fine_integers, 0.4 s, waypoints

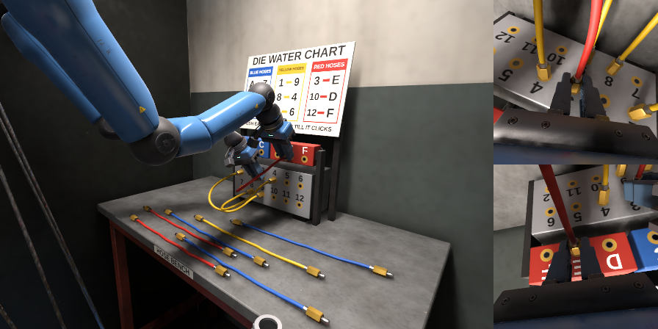R 701 -135 225, 60 11 -79, -17 99 1, 18. L 682 -21 133, 55 -14 -82, -17 95 -27, 18. Base. Camera 83 -714 384, 60 77 -22, 79 -62 1
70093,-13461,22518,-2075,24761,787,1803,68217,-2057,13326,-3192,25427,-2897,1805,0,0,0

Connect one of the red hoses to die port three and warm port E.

71615,-13189,22434,-2040,24594,768,3,68518,-2005,13293,-3226,25309,-2881,0,14,1,0
